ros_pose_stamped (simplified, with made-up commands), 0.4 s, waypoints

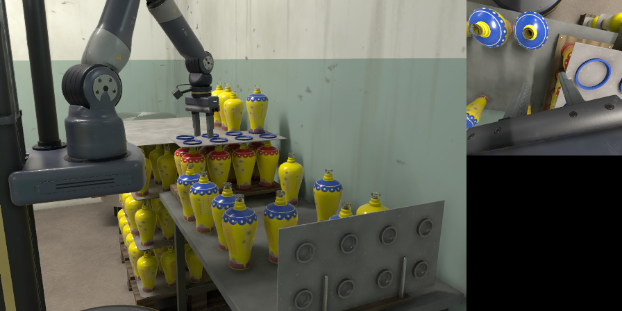R 396 177 270, 4 2 -100, -46 89 0, 48. Base. Camera 25 -1059 504, 35 91 -23, 93 -36 -1
pose: {position: {x: 0.3956, y: 0.1773, z: 0.2699}, orientation: {x: -0.238, y: 0.971, z: 0.003, w: 0.021}}
gripper: {position: 0.0485}
base: {forward: 0.0000, left: 0.0000, turn_left: 0.000}

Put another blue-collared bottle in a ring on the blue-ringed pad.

pose: {position: {x: 0.3340, y: 0.1343, z: 0.2111}, orientation: {x: -0.222, y: 0.975, z: 0.000, w: 0.010}}
base: {forward: 0.0000, left: 0.0001, turn_left: 0.000}
